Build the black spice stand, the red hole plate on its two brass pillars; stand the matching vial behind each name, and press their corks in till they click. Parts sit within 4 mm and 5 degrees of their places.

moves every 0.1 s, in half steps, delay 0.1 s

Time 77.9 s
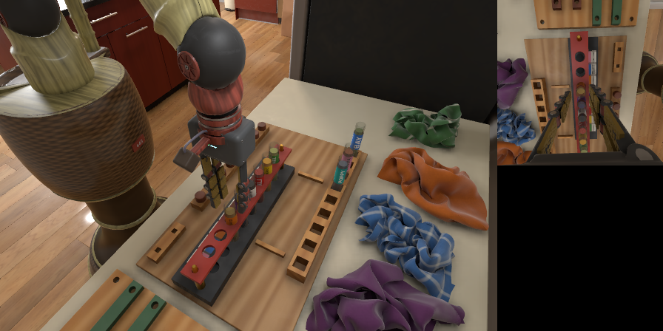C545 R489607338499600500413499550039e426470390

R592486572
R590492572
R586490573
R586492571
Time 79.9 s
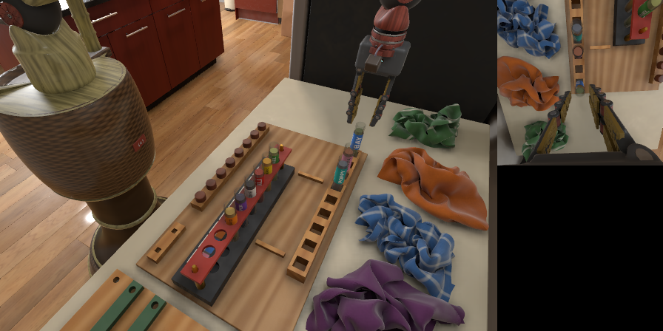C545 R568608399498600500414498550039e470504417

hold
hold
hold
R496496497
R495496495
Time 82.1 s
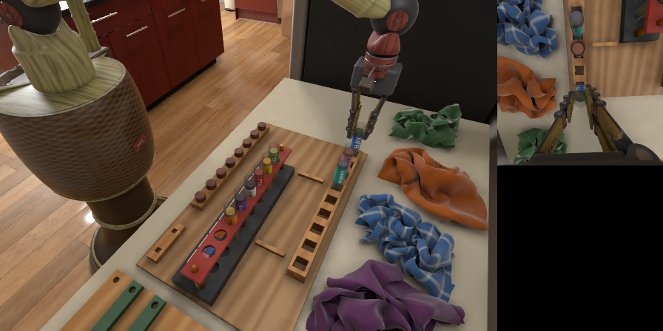C545 R567620398499600500414499550022e471510416

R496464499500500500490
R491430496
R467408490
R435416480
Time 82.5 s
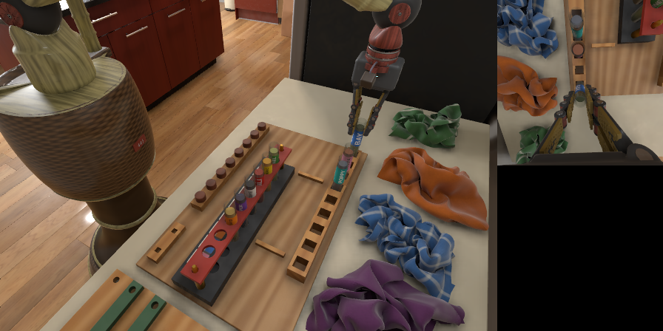C545 R567614398499600500414499550022e470506417

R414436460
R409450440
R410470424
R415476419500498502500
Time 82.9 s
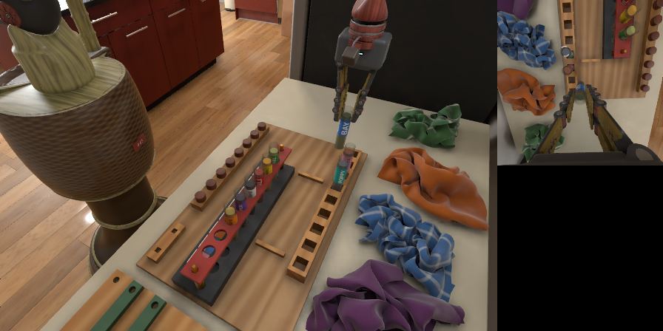C545 R553601391500600500414500550023e458488414

R416480415
R416478413
R416480413
R417482411
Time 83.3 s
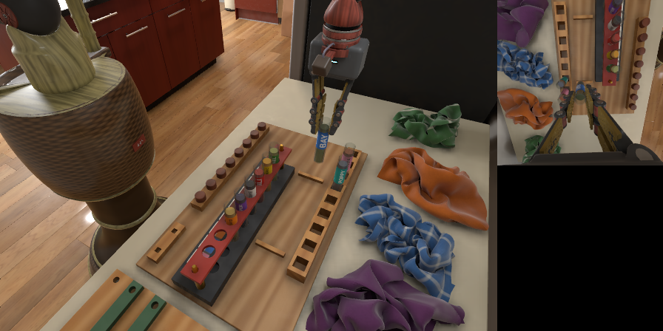C545 R536597375500600500413500550022e448478407

R419488412
R419488410
R419488412
R418488414
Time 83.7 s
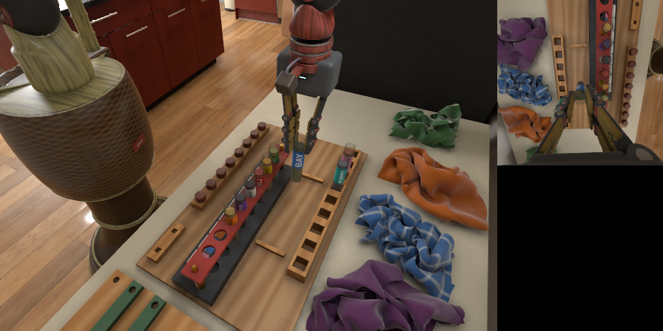C545 R521595358499600500413499550022e439473400

R416492415
R413494419
R411496422
R407498430
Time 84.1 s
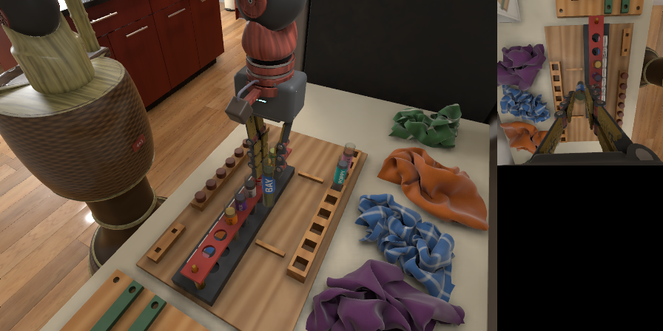C545 R506593342499600500413499550022e430470393

R409502444
R418508462
R440514483
R464518499
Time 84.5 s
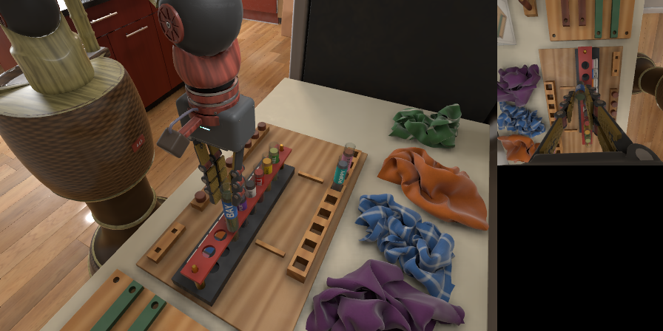C545 R486594328500600500413500550022e421467388

R485510505
R495502505
hold
hold
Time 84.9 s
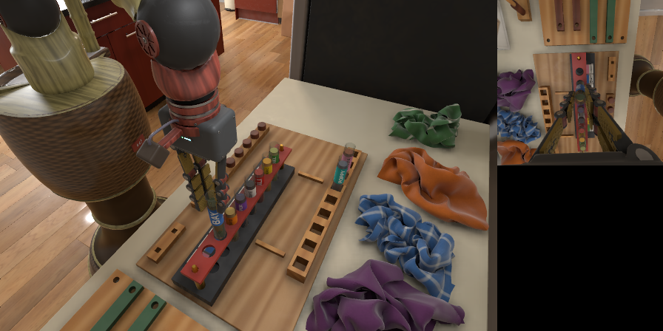C545 R482597328499600500413499550022e420467388

hold
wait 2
R499496506
hold
R499496506
